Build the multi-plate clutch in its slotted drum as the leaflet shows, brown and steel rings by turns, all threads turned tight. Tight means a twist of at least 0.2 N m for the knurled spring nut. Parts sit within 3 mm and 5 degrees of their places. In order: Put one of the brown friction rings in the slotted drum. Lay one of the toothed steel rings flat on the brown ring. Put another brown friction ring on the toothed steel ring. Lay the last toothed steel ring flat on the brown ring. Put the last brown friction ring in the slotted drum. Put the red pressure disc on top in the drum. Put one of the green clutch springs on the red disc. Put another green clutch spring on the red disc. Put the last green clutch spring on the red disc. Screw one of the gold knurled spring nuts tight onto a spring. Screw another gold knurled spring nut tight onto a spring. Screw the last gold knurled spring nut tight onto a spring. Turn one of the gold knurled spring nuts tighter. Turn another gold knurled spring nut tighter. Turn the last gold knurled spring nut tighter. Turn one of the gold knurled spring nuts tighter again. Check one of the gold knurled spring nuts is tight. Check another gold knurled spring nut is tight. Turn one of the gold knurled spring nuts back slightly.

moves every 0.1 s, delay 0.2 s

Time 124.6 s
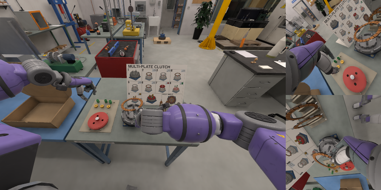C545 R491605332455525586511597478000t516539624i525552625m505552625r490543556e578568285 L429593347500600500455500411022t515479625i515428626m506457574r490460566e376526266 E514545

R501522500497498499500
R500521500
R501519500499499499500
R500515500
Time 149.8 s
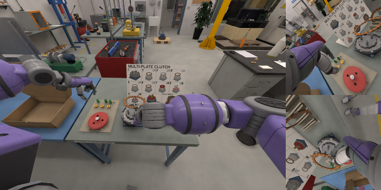C545 R492601331463528589498595469000t515539624i523551626m507552625r490543556e579557290 L429593347499600500455500411022t515479625i515428626m506457574r490460566e376527266 E514545

R498505501505493495500
R499503500503496497500
hold
hold
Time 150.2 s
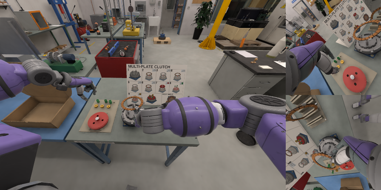C545 R491604332455524586511597478000t515539624i523551626m507552625r490543556e578557291 L429593347500600500455500411022t515479625i515428626m506457574r490460566e376527266 E514545

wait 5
R500503500500499500500
R500507500499499500500
R501513500498498499500
R501517501497498499500m498486493r500501500
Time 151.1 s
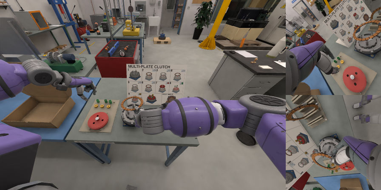C545 R491605331455525586512597478000t515539624i523551626m507552625r490543556e578557291 L429593347500600500455500411022t515479625i515428626m506457574r490460566e376527266 E514545

R501521501496497499500
R501522500496497499500
R501522500497498499500
R501519500498499499500
